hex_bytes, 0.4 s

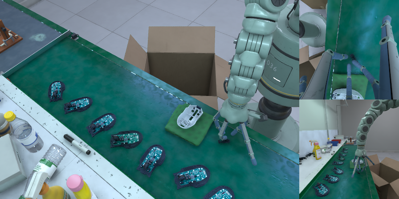R 224 871 513, 0 100 0, -99 0 -11, 21, tips 0 -16 191, 136 -44 168, 10 13 192, -10 14 191, -139 -45 165. Camera 1657, -7 78 62, 100 8 0

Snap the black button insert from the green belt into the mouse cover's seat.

8708218C08077FF815E558007FF7FB80C7FA7F38027F77FD8077FA80A7FF7F87FB
